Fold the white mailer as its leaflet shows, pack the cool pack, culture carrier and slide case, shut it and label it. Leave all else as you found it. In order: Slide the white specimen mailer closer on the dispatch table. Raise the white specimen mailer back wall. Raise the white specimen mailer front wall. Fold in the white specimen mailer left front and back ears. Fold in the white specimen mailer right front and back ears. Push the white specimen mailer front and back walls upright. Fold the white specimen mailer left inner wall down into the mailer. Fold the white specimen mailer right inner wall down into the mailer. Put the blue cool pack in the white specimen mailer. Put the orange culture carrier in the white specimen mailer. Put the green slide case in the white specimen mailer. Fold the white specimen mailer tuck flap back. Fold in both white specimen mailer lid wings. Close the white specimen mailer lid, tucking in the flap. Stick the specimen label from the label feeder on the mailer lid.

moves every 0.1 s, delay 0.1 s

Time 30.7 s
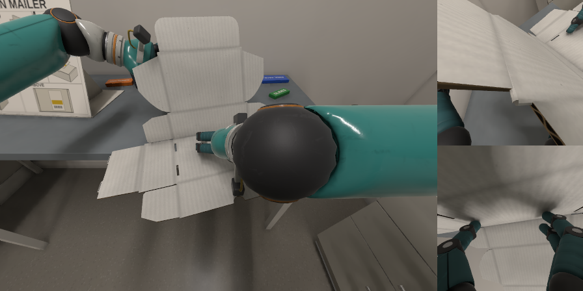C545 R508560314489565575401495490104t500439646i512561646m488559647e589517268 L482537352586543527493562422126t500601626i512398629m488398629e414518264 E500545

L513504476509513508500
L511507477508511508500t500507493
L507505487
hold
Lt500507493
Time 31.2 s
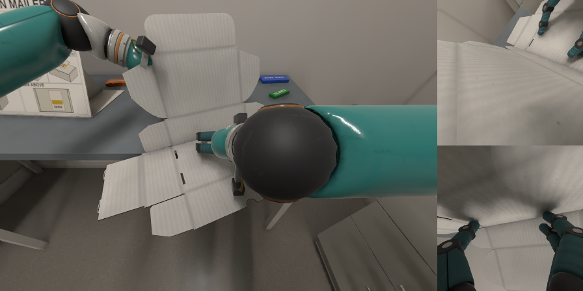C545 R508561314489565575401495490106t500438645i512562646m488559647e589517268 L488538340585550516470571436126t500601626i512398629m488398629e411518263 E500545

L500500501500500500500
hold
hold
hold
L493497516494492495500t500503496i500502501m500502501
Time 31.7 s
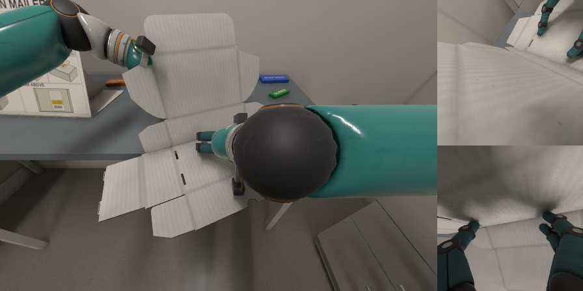C545 R508560314489565575401495490106t500437645i512562646m488559647e589517268 L488538340585550516470571437126t500602625i512398629m488398629e411518263 E500545

L486495531488484491500t500491508i500511507m500511507
L483498533486482490500t500489510i500513509m500513509
L482505528485481492500t500489509i500513508m500513508
L482510523485481493500t500487510i500510507m500510507
L483512520485481493500t500487509i500510507m500510507
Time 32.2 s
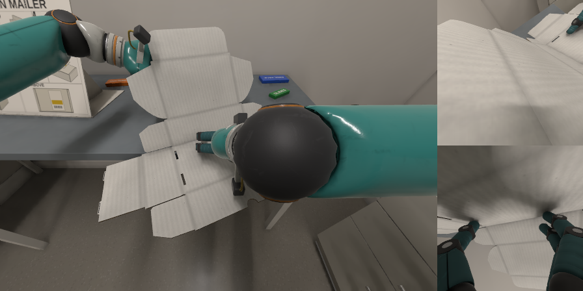C545 R508561314489565575401495490106t500437645i512562646m488559647e589517268 L480538355585542530502557418126t500591635i512411638m488411638e413517265 E500545

L483514517485481493500t500488508i500513508m500513508
L481514515486482494500t500497502i500504502m500504502
L467509514490487497500t500487505i500512504m500512504
L453503511494492500500t500497501i500504502m500504502
L446502505494493499500t500498501
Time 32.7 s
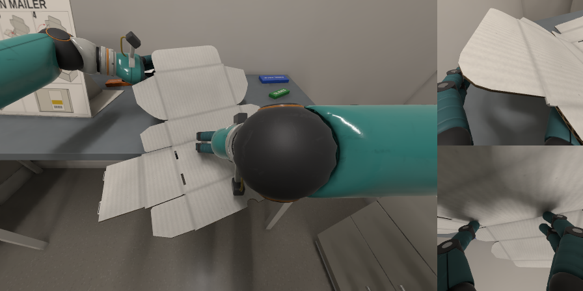C545 R508560314489565575401495490106t500438645i512562646m488559647e589517268 L465544363578542545532535412126t500576645i512425645m488425645e412518263 E500545

L445504499493491497500t500502500
L446506495491489496500t500496502i500507503m500507503
L450506494490489496500t500499501i500501501m500501501
L470504496494493497500i500499500m500499500
L490502500498498499500i500497499m500497499
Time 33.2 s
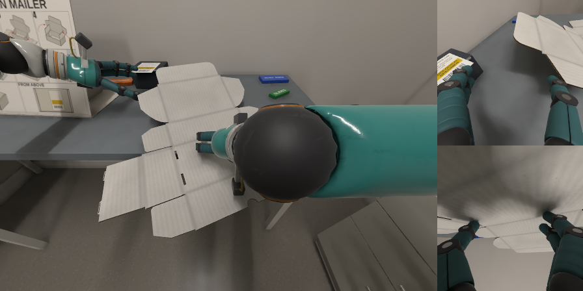C545 R509561314489565575401495490106t500437645i512562646m488559647e589517268 L437545361572545552549519415126t500574646i512428648m488428648e401516258 E500545

L500501501
hold
L499502498498499501500
L494506488490494503500
L489511476481489506500
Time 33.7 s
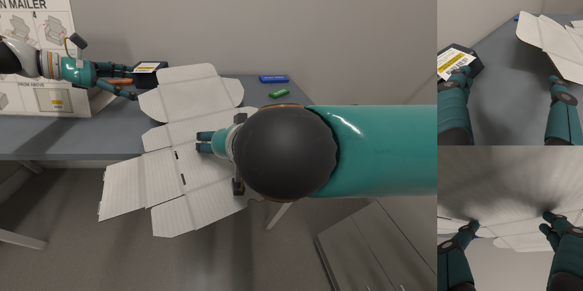C545 R508561314489565575401495490106t500438645i512562646m488559647e589517268 L436546360571548552551516416126t500575646i512426647m488426647e400516257 E500545

L491513469478486509500e470490477
L497514468478485512500e473487482
L504515466480485515500e482489488
L510515468482485516500
L513510479488488512500
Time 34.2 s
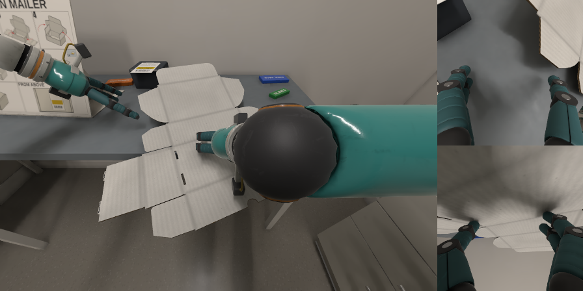C545 R508561314489565575401495490106t500438645i512562646m488559647e589517268 L434554342543579544571500429126t500575646i512426647m488426647e387512246 E500545

L515507490493491507500
L517505495495493504500
L517504497495494503500
R501509500 L514501505497496501500
R501509501 L510499514
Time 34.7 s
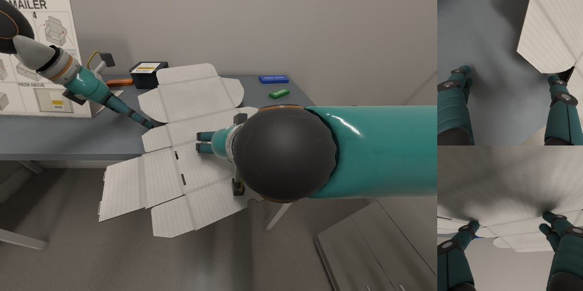C545 R508561314489565575401495490106t500438645i512562646m488559647e589517268 L442558337528588538581500441126t500575646i512426647m488426647e390512249 E500545

L507498520
R501509501 L505499521
R501509501 L506500521
L506500521t500499500
R501508500 L506500521
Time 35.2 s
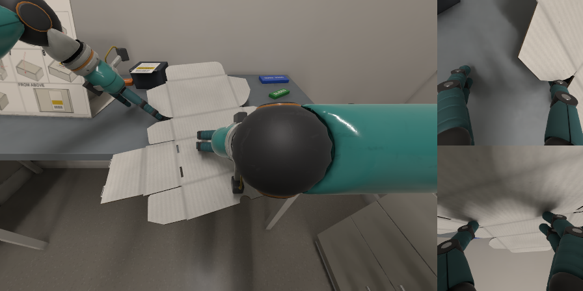C545 R509561315490565575401495491107t500436645i512562646m488559647e589517268 L445557347528588538581500441126t500576645i512426647m488426647e396512257 E500545

L507500520
R500508500 L508500520
L508500519
R500508499 L508500519
R500508499 L509500519
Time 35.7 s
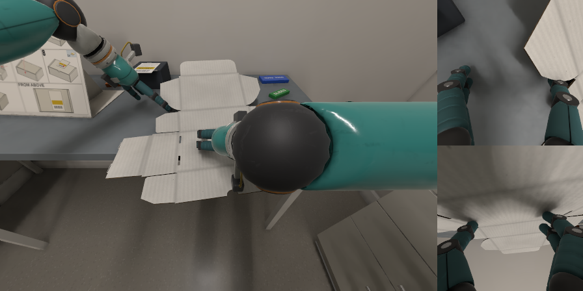C545 R509561316490565575401495491108t500435645i512562646m488559647e589517268 L449557358528588538581500441126t500575645i512426647m488426647e404510266 E500545

R501508500 L510500519
Re503498501 L509500517
L506500511
hold
hold
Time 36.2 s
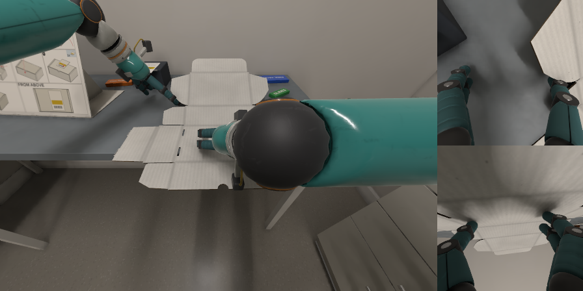C545 R509561317490565575401494491109t500435645i512562646m488559647e589516269 L453557366528588538581500441126t500575645i512426647m488426647e412507273 E500545

hold
L493503497504497498500t500508495i500492495m500492495
R500507498 L487506493508495495500t500519487i500484489m500484489
R499503498 L487508495513496493500t500526480i500475484m500475484
R500498498 L492506500518497492500i500478486m500478486
R500493499 L495506502519498491500t500511491
